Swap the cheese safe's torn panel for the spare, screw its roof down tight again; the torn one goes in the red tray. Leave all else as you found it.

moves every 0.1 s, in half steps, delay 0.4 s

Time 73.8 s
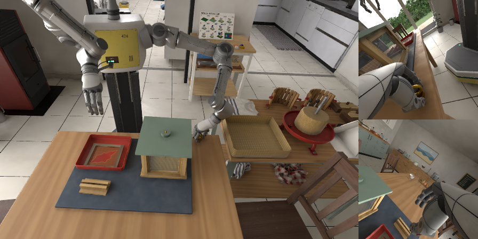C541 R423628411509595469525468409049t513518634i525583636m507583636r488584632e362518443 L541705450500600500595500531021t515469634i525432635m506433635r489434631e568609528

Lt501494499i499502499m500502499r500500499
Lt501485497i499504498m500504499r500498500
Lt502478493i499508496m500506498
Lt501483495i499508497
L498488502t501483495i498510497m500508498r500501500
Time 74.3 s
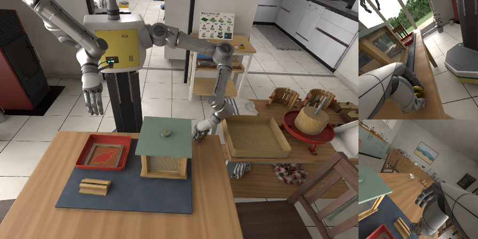C541 R423628411509595469525468409049t513518634i525583636m507583636r488584632e362518443 L541705450500600500595500531020t515471634i525438636m506432635r489442632e568609528

L498472502t501484495m499508497
L498450502498498500500t501483495i498511496
L498428502495496497500t501482495
L495410503489492494500t501481494i498512496m500508497
Re502504498 L495398503485488493500t501480494i498511496e509428545
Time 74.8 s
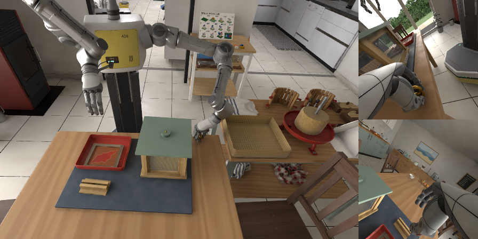C541 R423628411509595469525468409049t513518634i525583636m507583636r488584632e362518443 L541704450500600500595500531014t516466634i525437635m507433636r489440632e569609528

L495390503481486492500t501481494e506424552
Re500502498 L495390503481484492500t500481494e501428553
L495392503481484492500t500481493e496432550
L493392503481486492500t500481493
L492388500481486492500t500481493
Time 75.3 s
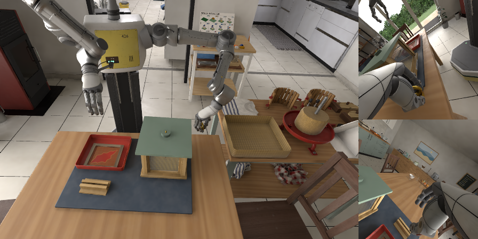C541 R423628411509595469525468409049t513518634i525583636m507583636r488584632e362518443 L541682450505599491593499538014t516466634i524438635m506434636r489441631e571595537

L488392498483484492500t500481494
L475404485487482495500t500481494m500509496
L454422464492480500500t500481494
L436446444501478506500t499481494i499511496
L426474432508480510500t499481494
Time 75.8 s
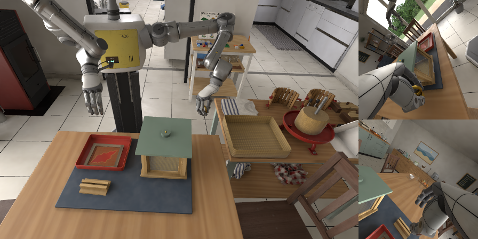C541 R423628411509595469525468409049t513518634i525583636m507583636r488584632e362518443 L541653449515596476586499551014t516466634i524437635m506434636r489441631e569576552

L419492426512480513500t499481494
L417500428512480513500t499481493i498510496e500544390
L419500430512482513500t499481493
L420500432511482515500t499481493
L424500435511484515500t499481494
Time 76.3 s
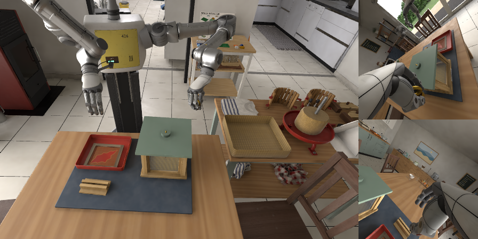C541 R423628411508595469525468409049t513518634i525583636m507583636r488584632e362518443 L526639436517596479575501566014t516466634i525438635m506434635r489441631e570577546

L431500441510486510500t499481494
L439500449508486510500t499481494
L448500456507488507500t499481494
L458500465507490507500t498481493
L467500473505492505500t498481493
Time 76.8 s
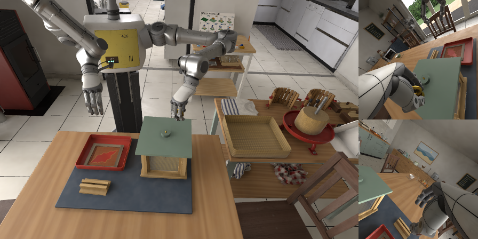C541 R423628411509595469525468409049t513518634i525583636m507583636r488584632e362518443 L507639419508599492564502577014t516466634i525438635m506434635r489441631e567587517

L475502483501494504500t498481494
L486504491500498502500t498481494
L494504499t498481494
Lt498481494
Lt498481494
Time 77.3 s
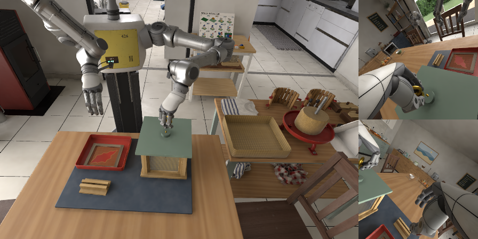C541 R423628411509595469525468409049t513518634i525583636m507583636r488584632e362518443 L494640407501600500555500583014t516466634i525438635m506434635r489441631e561592500

Lt498481494
Lt498481494
Lt497481494
Lt497481494
Lt497481494i499509497
Lt497481494
Lt497481494
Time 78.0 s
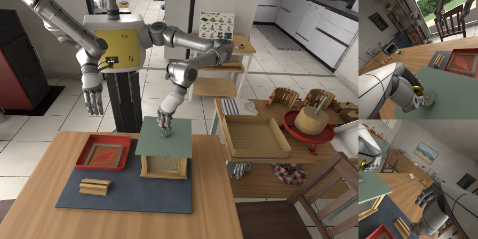C541 R423628411509595469525468409049t513518634i525583636m507583636r488584632e362518443 L493641407500600500555500584014t516466634i525438635m506434635r489441631e560593498

Lt497481494
L498504502t497481494
L497516504t497481494
L497526505t497481494
L495528505t497481494
L495526503t497481494m500509496e498510498
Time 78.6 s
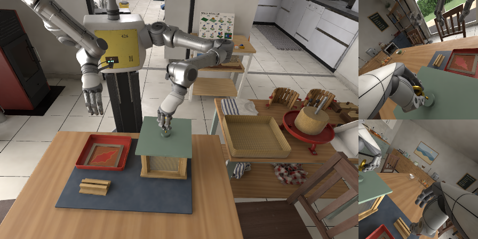C541 R423628411509595469525468409049t513518634i525583636m507583636r488584632e362518443 L493641407500600500555500584014t516466634i526438635m506434635r489441631e560593499

L498518502t496481494
L498508502500514500500t496481494
L500508502500540500500t496481493
L500508502502560500500t496481493i498508497
L500506500502566498500t496481494
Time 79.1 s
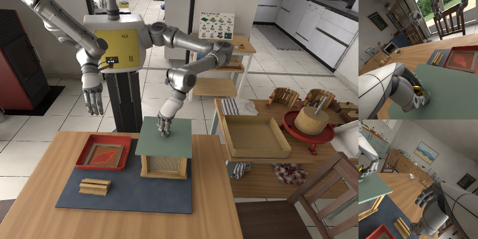C541 R423628411509595469525468409049t513518634i525583636m507583636r488584632e362518443 L492648407500600500555500584014t516466634i525438635m507434635r489441631e560596499

L498506502500554500500t496481494
L498506502500528500500t496480494
L497504504502508500500t496480493
Lt496480493
Lt496480493
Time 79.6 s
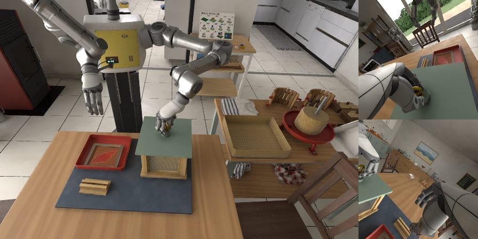C541 R423628411509595469525468409049t513518634i525583636m507583636r488584632e362518443 L493648407500600500584500553014t516467634i525439635m507435634r489441631e558594495

L497504504500498500500t496480494
L497502504500494500500t496480494
L500498502502490500500t496480494
L500494502500486500500t496481493
L500488502500484500500t496481494
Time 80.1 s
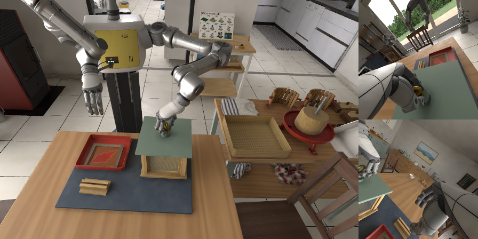C541 R423628411509595469525468409049t513518634i525583636m507583636r488584632e362518443 L492648407500600500588500548014t516467634i525439635m507435634r489441631e557595494

L498486502500484500500t496481494
L498486502500484500500t495482494
L498488502498484500500t495481494
L498488502498482500500t495481494
L500488502500482500500t495481494
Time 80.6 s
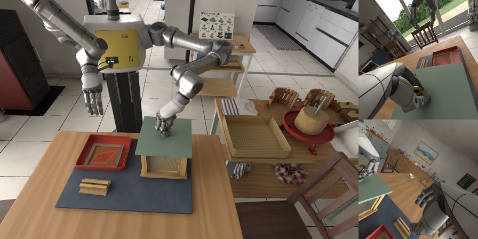C541 R423628411509595469525468409049t513518634i525583636m507583636r488584632e362518444 L492648407500600500583500556014t516466634i525438635m507434635r489441631e558594495

L498488502500484500500t495481494
L498490500500484500500t495481494
L498490500500484500500t495481494
L498488502500484500500t495481494
L498488502500484500500t495481494
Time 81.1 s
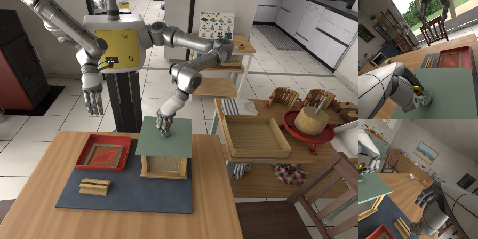C541 R423628411509595469525468409049t513518634i525583636m507583636r488584632e362518443 L493645407500600500572500570014t516466634i525438635m507434635r489441631e559592497

L498488502498484498500t495481494
L500488502498486498500t495481493m499510496e496494497
L500492502500490500500t495481493e498492498
L498494502500494500500t495481494
Lt494482494
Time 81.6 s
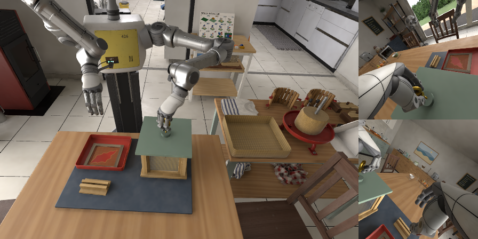C541 R423628411509595469525468409049t513518634i525583636m507583636r488584632e362518443 L493643407499600500562500579014t516466634i525438635m507434635r489441631e560592498

Lt494482494
L498498502500500500500t494482494i499508497
Lt494482494
Lt494482493
Lt494482493
Lt494482494
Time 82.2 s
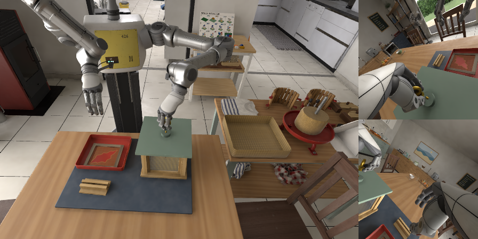C541 R423628411509595469525468409049t513518634i525583636m507583636r488584632e362518443 L493641407500600500555500584014t516466634i525438635m506434635r489441631e560590499

Lt494482494
Lt494482494
Lt494482494
L497504504t493482494
L495516505t493482494m500510495
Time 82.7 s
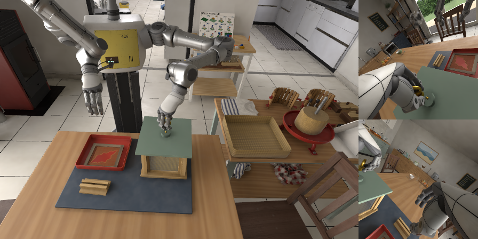C541 R423628411509595469525468409049t513518634i525583636m507583636r488584632e362518443 L493641407500600500555500584014t516466633i526438635m506434635r489441631e560590499

L494524507t493482494
L495528505t493482494
L497524505t493482494
L497518504t493482494i498507498
L498510502500514500500t493482494
L498506502500540500500t493481494m500509496
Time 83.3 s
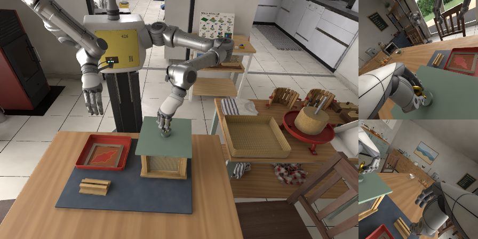C541 R423628411509595469525468409049t513518634i525583636m507583636r488584632e362518443 L492644407500600500555500584014t516466634i526439635m506434635r489441631e560592499

L500506502502560500500t493481494i499507497
L500506500502568498500t493481494
L498504502500554500500t493481494
L496504501500526500500t493480493i499505498
L495504503502508500500t493480493
